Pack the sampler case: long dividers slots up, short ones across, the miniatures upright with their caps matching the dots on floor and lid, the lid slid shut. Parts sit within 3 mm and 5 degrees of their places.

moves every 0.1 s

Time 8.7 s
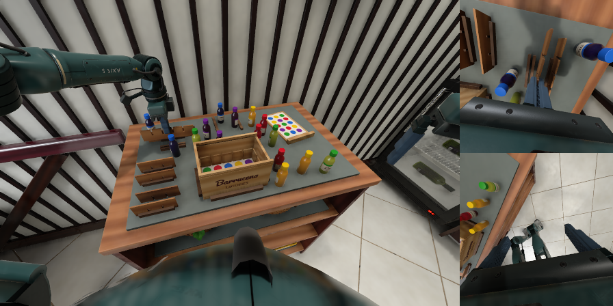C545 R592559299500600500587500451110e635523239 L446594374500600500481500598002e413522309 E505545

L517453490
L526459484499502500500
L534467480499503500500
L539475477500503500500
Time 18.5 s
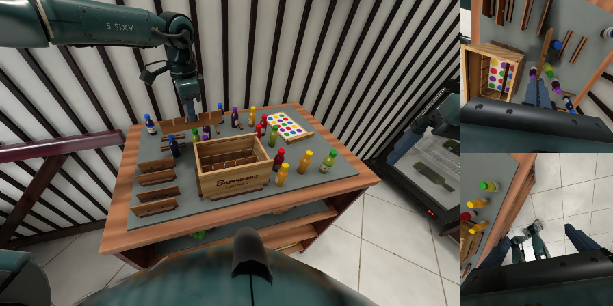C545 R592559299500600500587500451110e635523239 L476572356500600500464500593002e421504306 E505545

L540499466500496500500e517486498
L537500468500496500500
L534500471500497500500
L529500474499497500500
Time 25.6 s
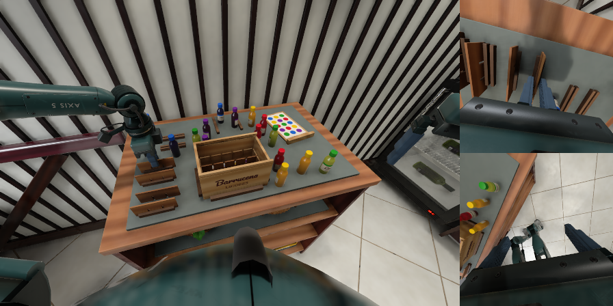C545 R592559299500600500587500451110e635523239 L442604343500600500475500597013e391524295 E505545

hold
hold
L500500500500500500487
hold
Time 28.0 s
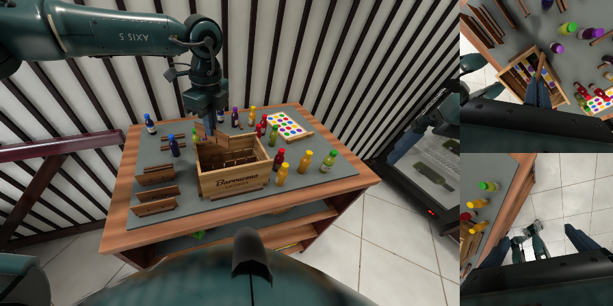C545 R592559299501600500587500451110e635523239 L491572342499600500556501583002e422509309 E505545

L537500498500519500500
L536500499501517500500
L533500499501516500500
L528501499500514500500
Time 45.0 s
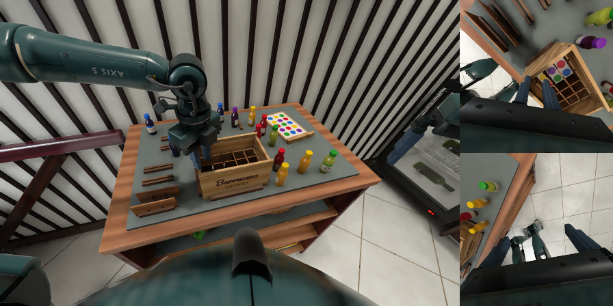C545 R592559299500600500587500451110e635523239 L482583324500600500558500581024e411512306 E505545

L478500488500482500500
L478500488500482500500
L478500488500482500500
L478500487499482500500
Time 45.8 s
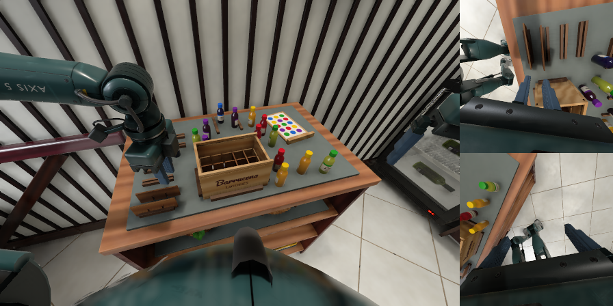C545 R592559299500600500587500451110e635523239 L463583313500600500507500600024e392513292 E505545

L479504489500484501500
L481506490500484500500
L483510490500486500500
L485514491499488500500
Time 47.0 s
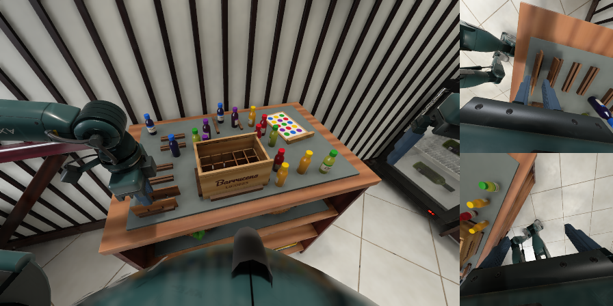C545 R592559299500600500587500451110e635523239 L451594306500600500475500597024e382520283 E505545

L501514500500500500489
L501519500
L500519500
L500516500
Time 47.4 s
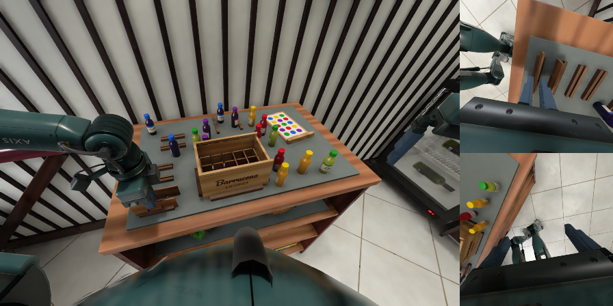C545 R592559299500600500587500451110e635523239 L451601306500600499475501597013e383522285 E505545

L500512500
L500507500
hold
hold
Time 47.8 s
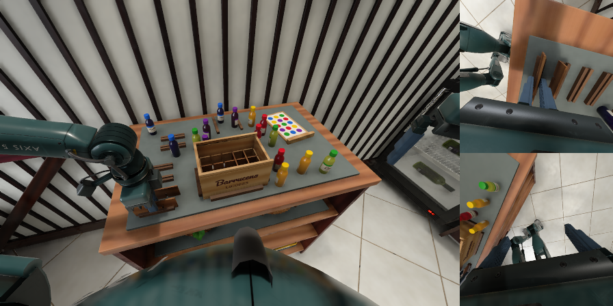C545 R592559299500600500587500451110e635523239 L451605306500600499475501597013e384524286 E505545

L500500500500500500487
hold
hold
hold
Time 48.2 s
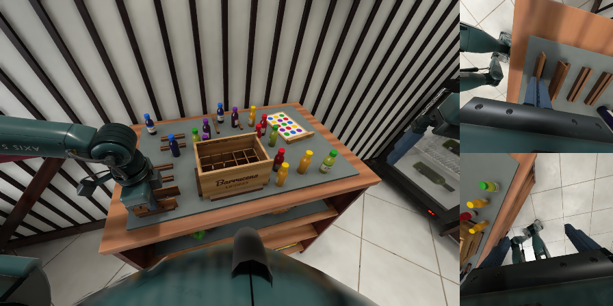C545 R592559299500600500587500451110e635523239 L451605306500600499475501597003e384524286 E505545

L500498500
L500488500
L500477501
L503464502500503500500
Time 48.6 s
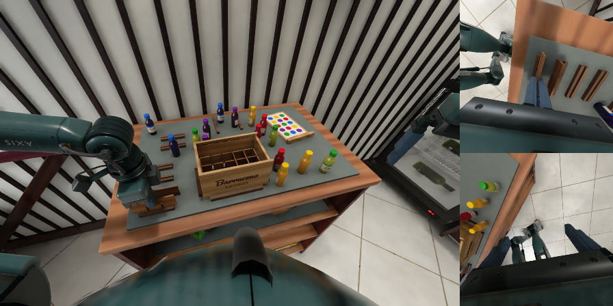C545 R592559299500600500587500451110e635523239 L451600306500600500475500597002e383522285 E505545

L507454504500506500500
L514453508500510500500
L520459511499515500500
L523469513499517501500
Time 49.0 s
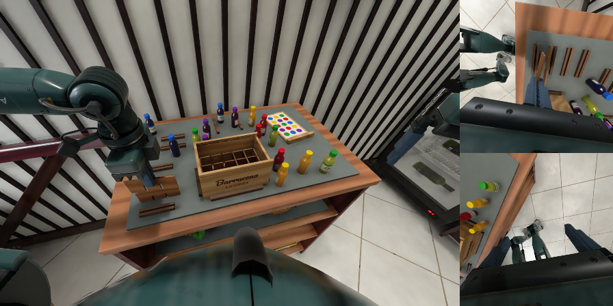C545 R592559299500600500587500451110e635523239 L457581310500600500490500599002e386515286 E505545

L523479515500518500500
L523486515500518500500
L523490515500518500500
L523493515500518500500e522492516
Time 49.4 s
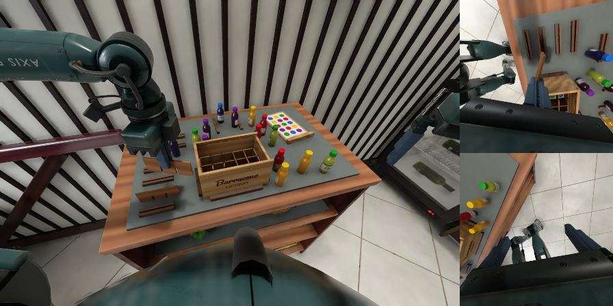C545 R592559299501600500587500451110e635523239 L467573316499600499517501599002e396510295 E505545

L523495515501518499500e522494515
L523497514501518499500e521496514
L523499514500518500500
R500500500500501500500 L523500515500518500500
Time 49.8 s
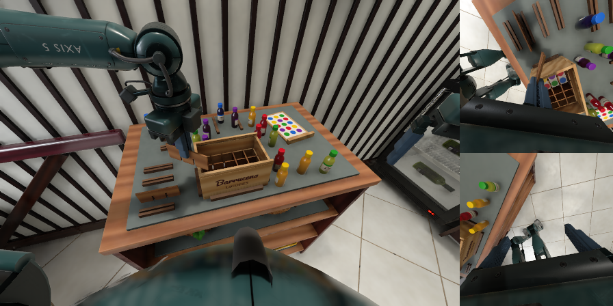C545 R592559299501600500587500451110e635523239 L477572322499600499543501590002e406508301 E505545

L523500515500518500500
L523501515500518500500
L523500514500518499500
L521500513501517499500
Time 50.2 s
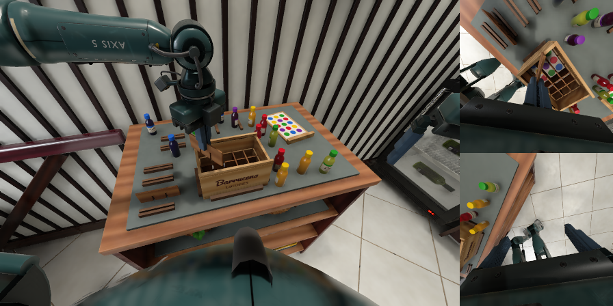C545 R592559299501600500587500450110e635523239 L487572329500600499566501575002e416509307 E505545

L519500513501515500500
L517500511500513500500
L514500509500511500500
L511500507500509500500
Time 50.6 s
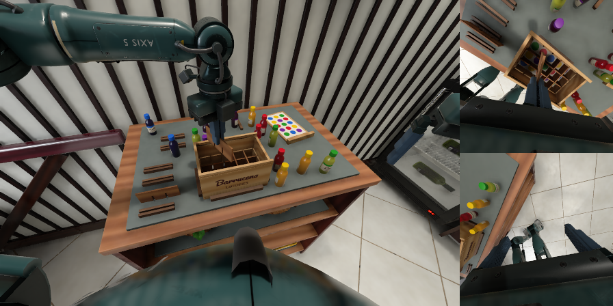C545 R592559299501600500587500450110e634523239 L494572333500600499579501561002e424511310 E505545

L508500506500507500500
L506501504501505500500
L505503503501503499500
L503505502500502499500
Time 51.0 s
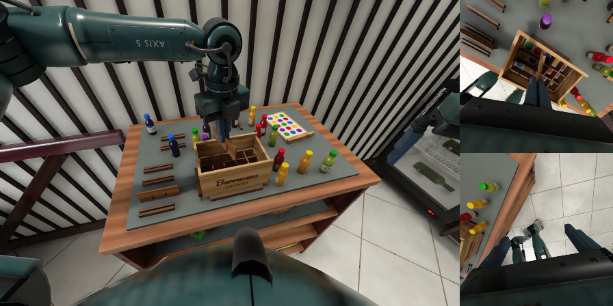C545 R592559299501600500587500450110e635523239 L498573336500600500585500553002e427512312 E505545

L501507501
L500505500
hold
hold
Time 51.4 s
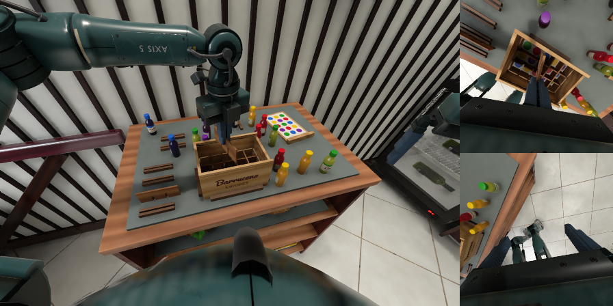C545 R592559299501600500587500450110e635523239 L498575336500600500585500552002e427513312 E505545

L500509499
L500518499499501501500
L500521500499507501500e503507503
L500520500500512500500
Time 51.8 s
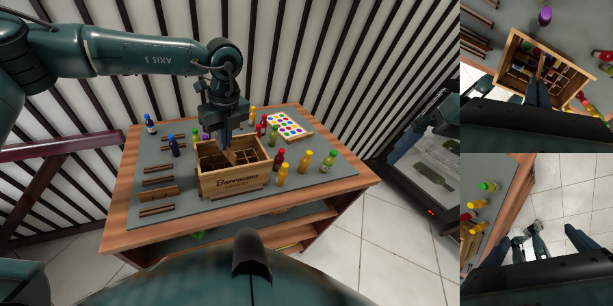C545 R592559299501600500587500450110e635523239 L498579336499600499586501551002e428515313 E505545

L500518500500515499500
L500516500500515500500
L500512500500512500500
L500510500500508500500
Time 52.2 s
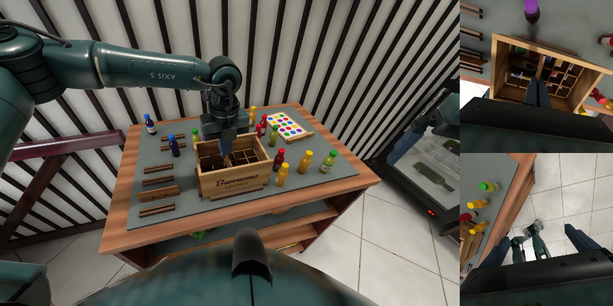C545 R592559299501600500587500450110e635523239 L498588336500600499596501529002e428519314 E505545

L500509500500504500500
L500509500500502500500
L500509500
L500508500
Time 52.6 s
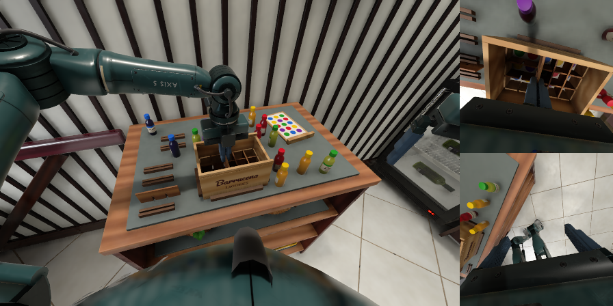C545 R592559299501600500587500450110e635523239 L498592336499600499597501525002e428522315 E505545

L500505500
hold
hold
hold
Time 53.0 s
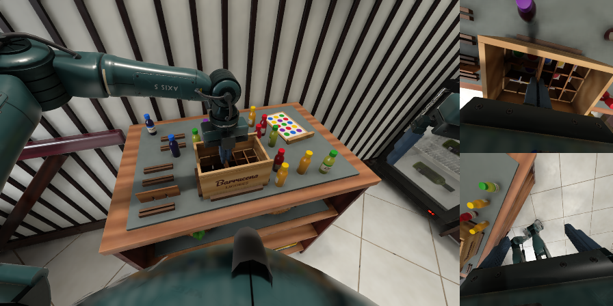C545 R592559299501600500587500450110e635523239 L498593336500600499597501525002e428522315 E505545

L500510500
L500520500
L500524500501500500500
L500521499
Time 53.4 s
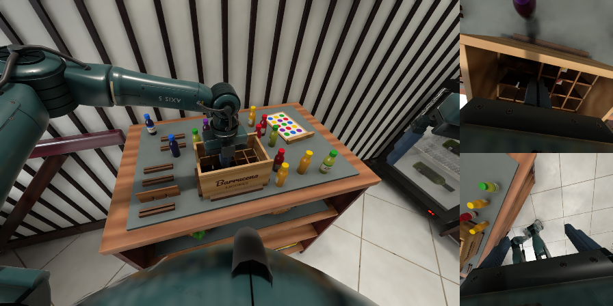C545 R592559299501600500587500450110e635523239 L498600336500600500597501525002e429526315 E505545

L500514499
L500507500500500500510
hold
hold
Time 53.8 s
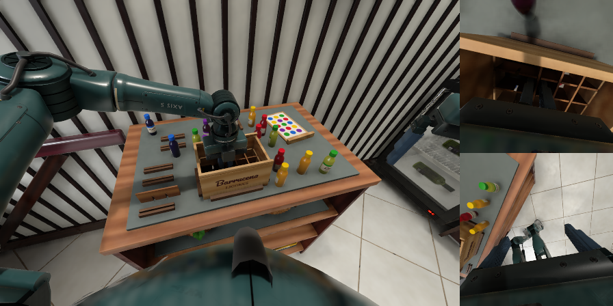C545 R592559299501600500587500450110e635523239 L498604335500600500597500525012e429528316 E505545

hold
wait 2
L500487500
L500473500
L500459500e496477495
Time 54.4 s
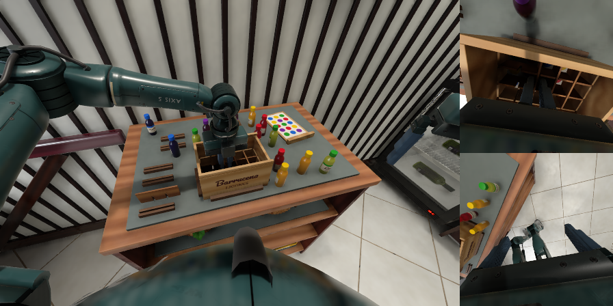C545 R592559299501600500587500450110e635523239 L498598336500600500597500525012e428525315 E505545

L499453498500499500500e497474494
L493464496500493500500e491480493
L487481494500487500500
L482494493499483500500
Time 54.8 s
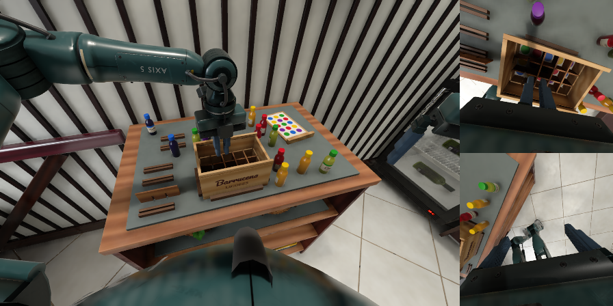C545 R592559299500600500587500450110e635523239 L495583334500600501594500535012e424516312 E505545

L480499492499482500512
L479500492500481500500
L480500492500480500500
L480500492500481500500
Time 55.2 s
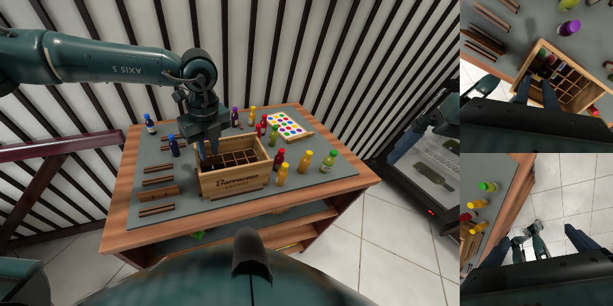C545 R592559299500600500587500450110e635523239 L486582331500600500580500560024e416515309 E505545

L480500492500481500500
L480500492500481500500
L480501492499481500500e482496489
L479500492499481500500
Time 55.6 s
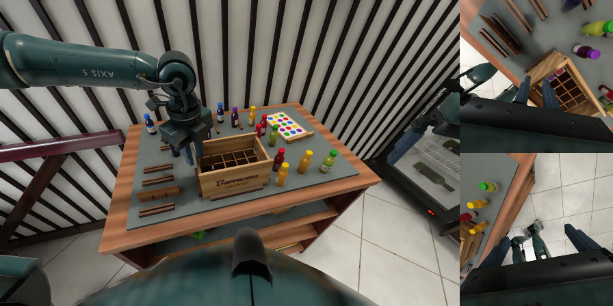C545 R592559299500600500587500450110e635523239 L478583327500600500559500581024e407514304 E505545

L479500491500481501500
L480500491500481501500
L480500492500481500500
L480500492500481500500
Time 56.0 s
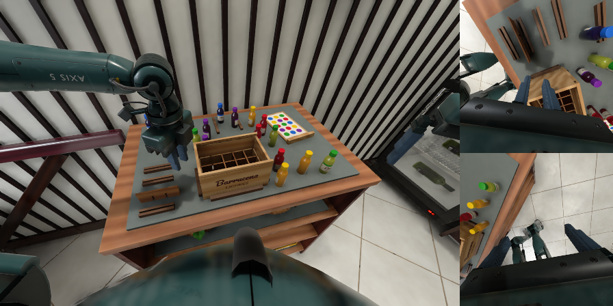C545 R592559299500600500587500450110e635523239 L469583323500600500533500594024e399514299 E505545

L479500492500481500500
L480500492500481500500
L480501492500481500500
L481504492499482500500
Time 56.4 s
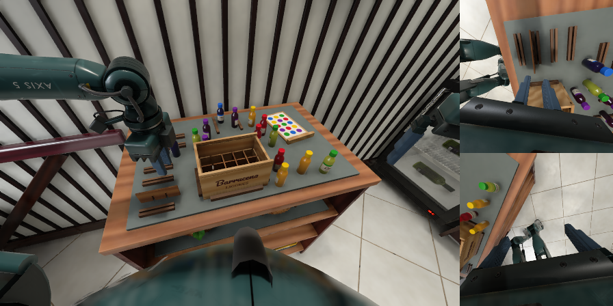C545 R592559299500600500587500450110e635523239 L461583320500600500509500600024e391516292 E505545

L481506492499483500500e486503485
L483509493500485501500
L486512494500487500500
L490517496500490500500
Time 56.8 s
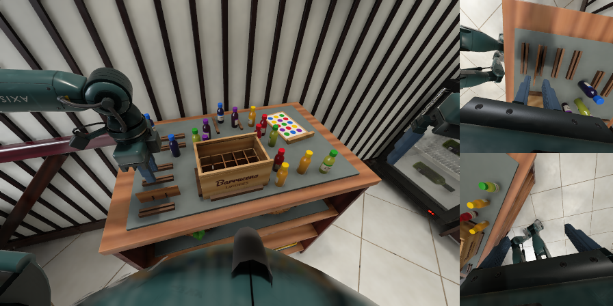C545 R592559299500600500587500450110e635523239 L452587317500600499481501598024e385518286 E505545

L494520498500494500500
L497518499
L499512499500499500500
L500506500
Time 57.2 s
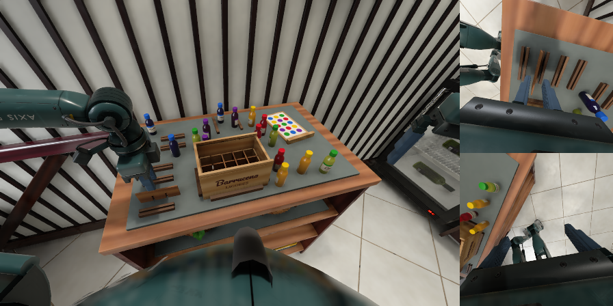C545 R592559299501600500587500450110e635523239 L451594316500600499476501597024e384521286 E505545

hold
hold
hold
L500506500
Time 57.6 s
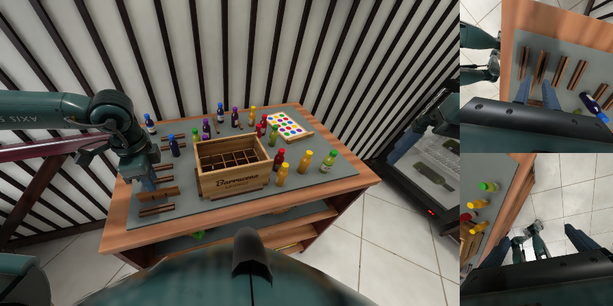C545 R592559299501600500587500450110e635523239 L451594316500600500476500597024e384522286 E505545

L501513500500500500489
L501518500
L500519500
L500516500
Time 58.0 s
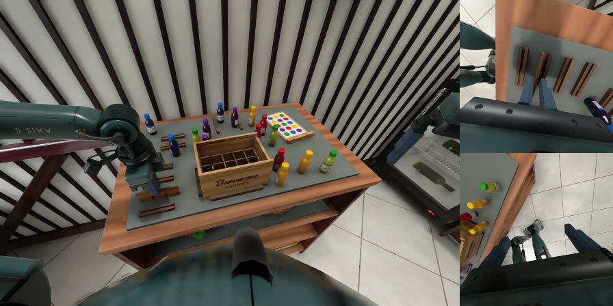C545 R592559299501600500587500450110e635523239 L451602316500600499476501597013e385524288 E505545

L500512500
L500506500
hold
hold
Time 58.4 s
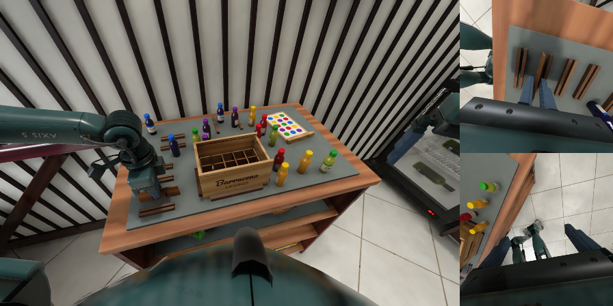C545 R592559299501600500587500450110e635523239 L451604316500600499476501597013e385526289 E505545

L500500500500500500487
hold
hold
hold
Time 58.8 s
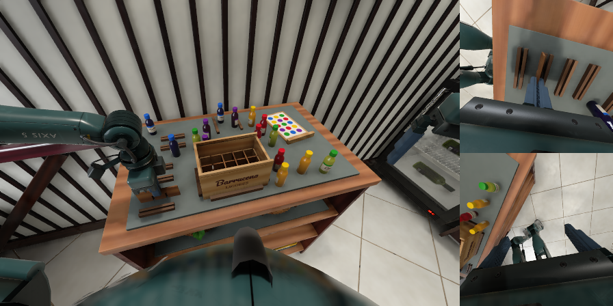C545 R592559299501600500587500450110e635523239 L451604316500600499476501597003e385526289 E505545

L500494500e502494500
L500484500
L502470500500502500500
L504457501500504500500
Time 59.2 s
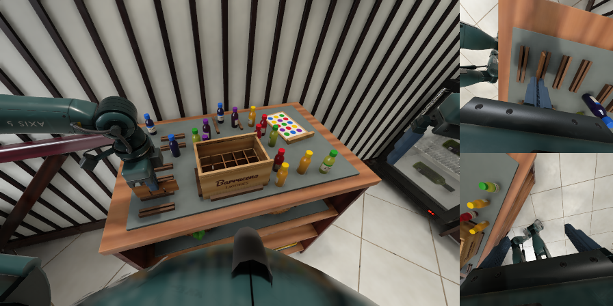C545 R592559299501600500587500450110e635523239 L452595316500600500477500597002e385522287 E505545

L508453504500507500500
L513456506500512500500
L517464507500516501500e515480510
L519473508500518500500e517483512
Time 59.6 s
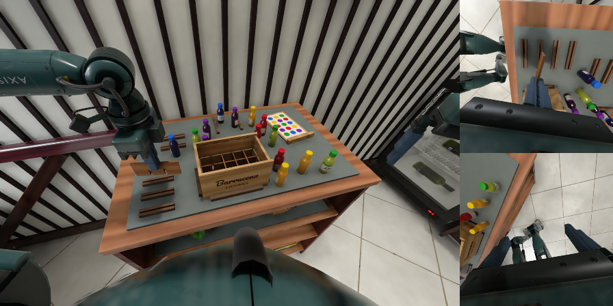C545 R592559299501600500587500450110e635523239 L457578319500600500497500600002e388515289 E505545

L520482509500518500500e517488513
L519488509500518500500
L519492510500518500500
L519495509500518500500
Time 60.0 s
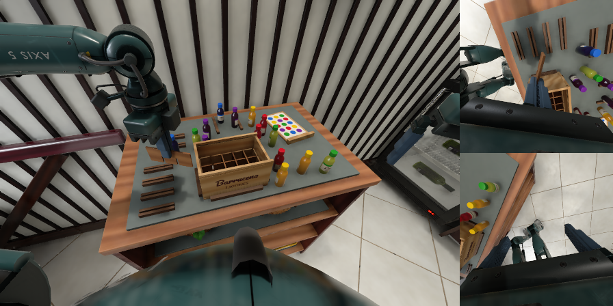C545 R592559299501600500587500450110e635523239 L466572323500600500524500597002e396511295 E505545

L519497509500518500500
L519498509500518499500
L519499509500518499500
L518500509500518500500
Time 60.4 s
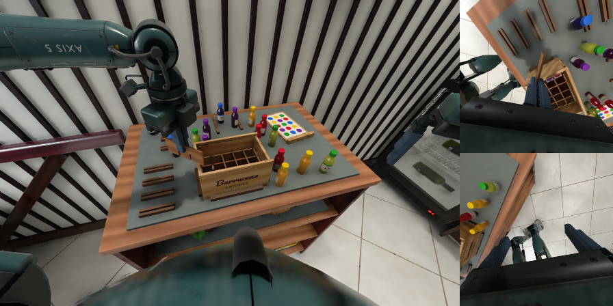C545 R592559299501600500587500450110e635523239 L473572326500600499547500588002e403511300 E505545

L518500509500518500500e519498511
L519500509500518500500
L518500508501517500500
L517501507501515500500
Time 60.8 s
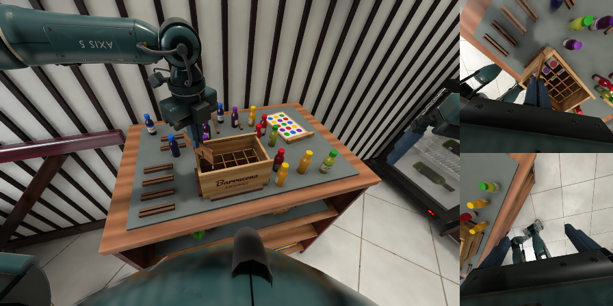C545 R592559299501600500587500450110e635523239 L482572330500600500571500570002e411510305 E505545

L514501507500514500500
L512500506500512500500
L510499505500510499500
L509500504500508499500
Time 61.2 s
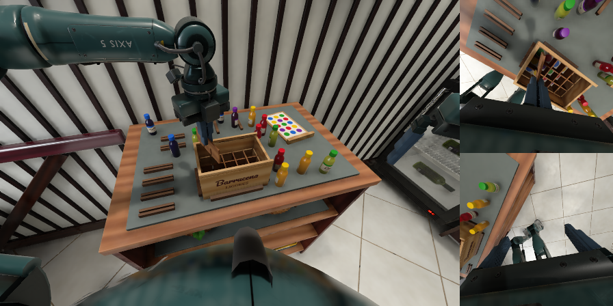C545 R592559299501600501587500450110e635523239 L487572333500600500582500557002e416511308 E505545

L506501503500506500500
L505502502500504500500
L503504501500502500500
L501506501500501500500
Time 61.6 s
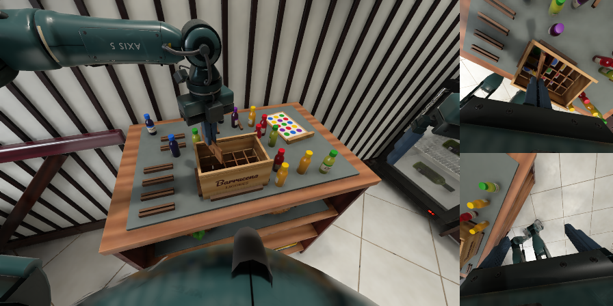C545 R592559299501600500587500450110e635523239 L489573334500600500585500552002e419512309 E505545

L500506500
hold
hold
hold
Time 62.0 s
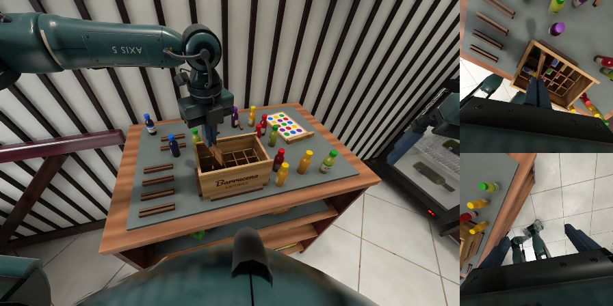C545 R592559299501600500587500450110e635523239 L489574334500600500585500552002e419513309 E505545

L500509500
L500518500500501500500
L500522500499507500500
L500520500500513500500e502507503
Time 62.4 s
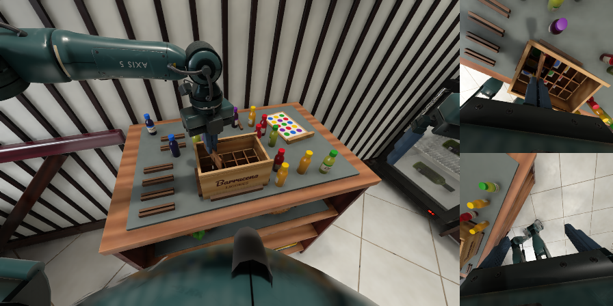C545 R592559299501600500587500450110e635523239 L489582333500600499589501546002e419516310 E505545

L501518500500515500500
L501516499500515500500
L500513500500512500500
L500510500500508500500
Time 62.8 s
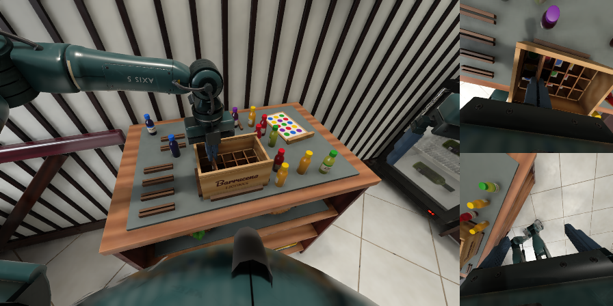C545 R592559299501600500587500450110e635523239 L489588333500600499596501528002e419519311 E505545

L500509500500504500500
L500509500500502500500
L500509500
L500508500
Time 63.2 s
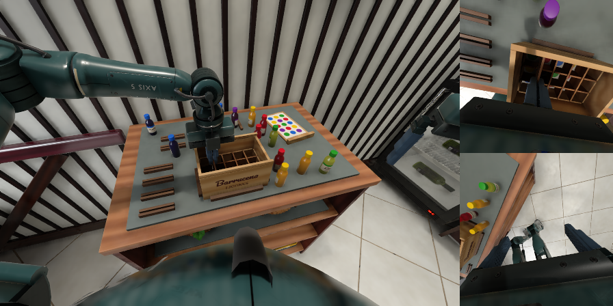C545 R592559299501600500587500450110e635523239 L489592333500600499597501525002e420521312 E505545

L500505500
hold
hold
hold
L500510500
